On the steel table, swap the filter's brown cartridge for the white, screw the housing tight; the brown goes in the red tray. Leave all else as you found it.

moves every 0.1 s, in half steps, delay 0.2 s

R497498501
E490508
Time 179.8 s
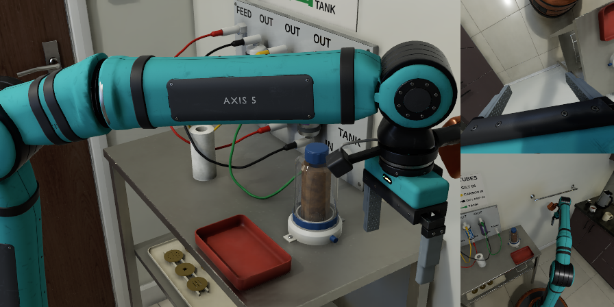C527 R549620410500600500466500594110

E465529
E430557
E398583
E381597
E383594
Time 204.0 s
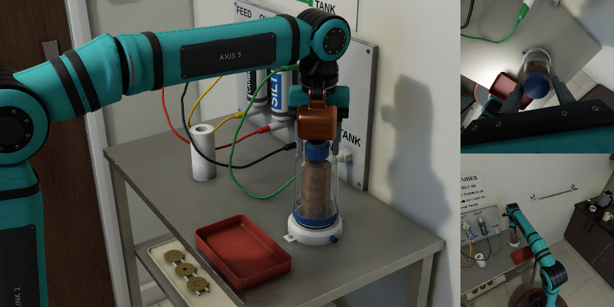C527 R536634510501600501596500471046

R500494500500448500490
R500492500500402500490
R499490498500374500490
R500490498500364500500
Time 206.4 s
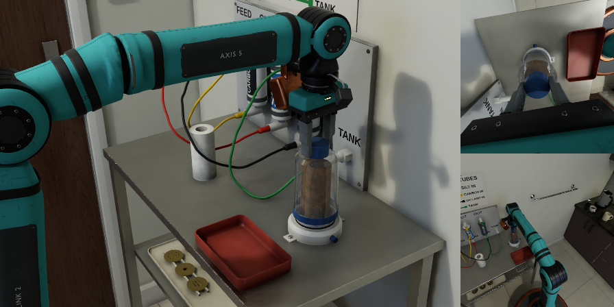C527 R536633510500600500432500427045

R501490497502428499500
hold
hold
hold
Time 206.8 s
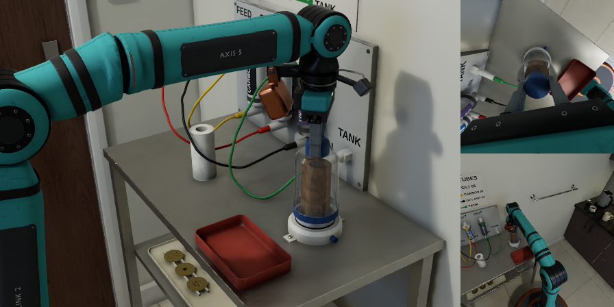C527 R536632510500600501476501403045

hold
R498474499
R498448499
R498414499
R498392499
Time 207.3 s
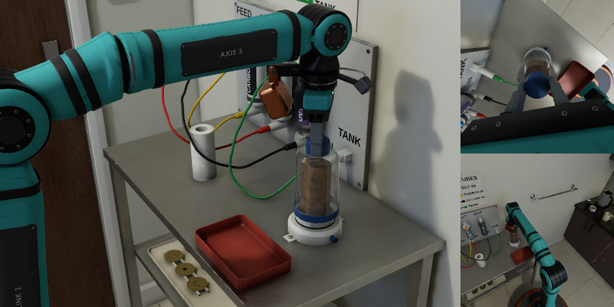C527 R536629510500600501476501403045

R498378499
R496374499
R490378502
R479384507
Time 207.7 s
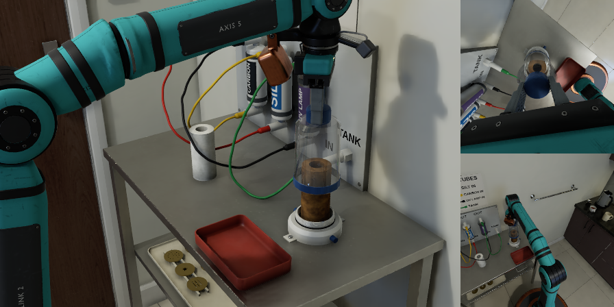C527 R536609510500600501476501403045

R453408518
R426440526
R409492533
R405532534
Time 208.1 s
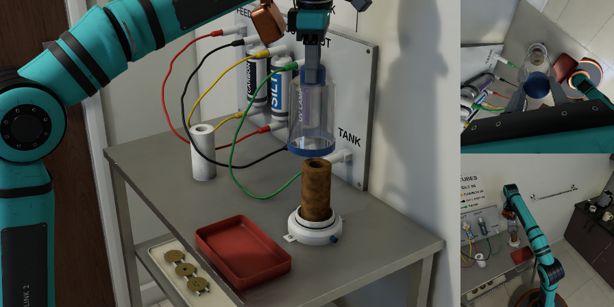C527 R532594512500600500476500403045

R407564533
R409572533500498500500
R409574533
R412574534
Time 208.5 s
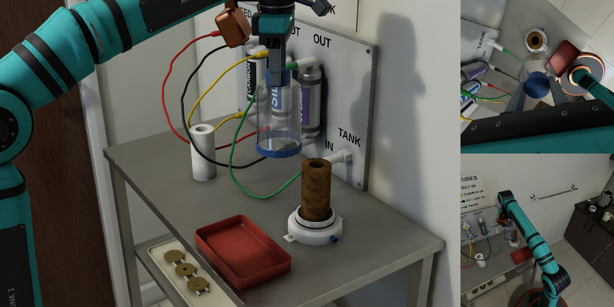C527 R514602519500600500476500403045

R411574534
R413574533
R413576531
R416580528
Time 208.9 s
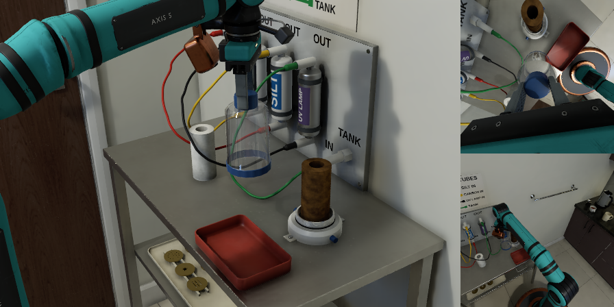C527 R501614524501600500477500403045

R428588526
R445594519
R466588512
R481574505
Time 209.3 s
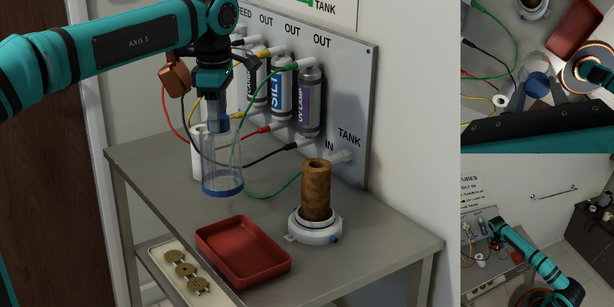C527 R486631530501600500477500403045

R492552500
R496536499
R498518499
hold
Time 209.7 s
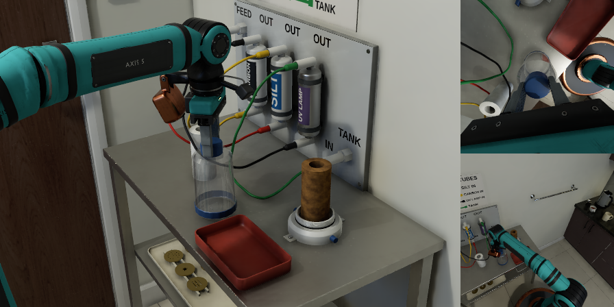C527 R484642531501600500477500403045

hold
R500496498
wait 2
R498496499
R498498499500500500519
hold
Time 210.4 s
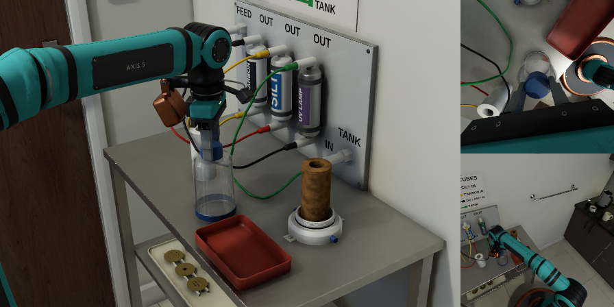C527 R484643531500600500477500403045

hold
hold
R500496498
R503476497
R511452493500500500503
